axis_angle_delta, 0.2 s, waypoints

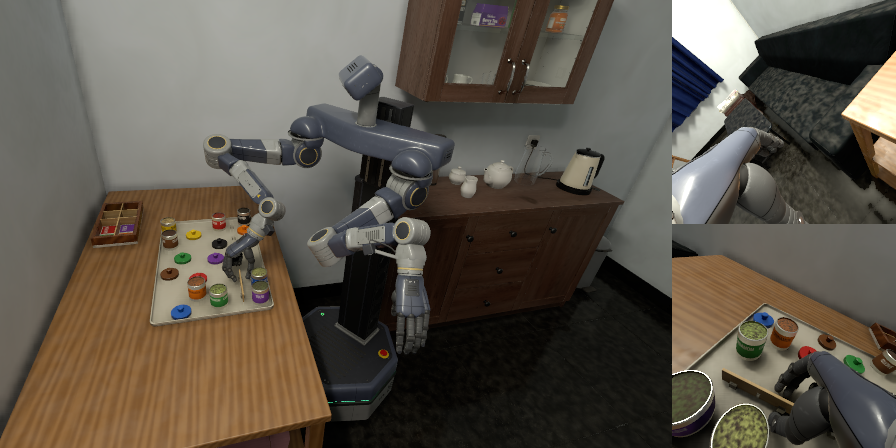R 463 -122 29, 15 22 -96, 83 -56 0, 26, tips 15 24 125, 24 64 126, 6 66 125, -10 41 66, -22 39 60. L 421 416 145, 0 -1 -100, -77 -64 0, 96, tips 15 12 123, 21 -106 124, 4 -106 125, -13 -107 122, -28 -104 102. Base. Camera 1074 670 817, -70 -50 -50, -62 78 9

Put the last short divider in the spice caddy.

right position: 0.0 0.0 0.1; rotation: 0.12 -0.20 -0.97 0.5; gripper: 1.7; thumb: 0.0 0.5 0.0; index: 0.0 -0.7 0.0; middle: 0.0 -0.5 0.0; ring: 0.0 0.0 -0.1; little: 0.0 0.0 0.0
left position: 0.0 0.0 0.0; rotation: 0.16 0.06 -0.99 0.6
base: 0.0 0.0 0.0
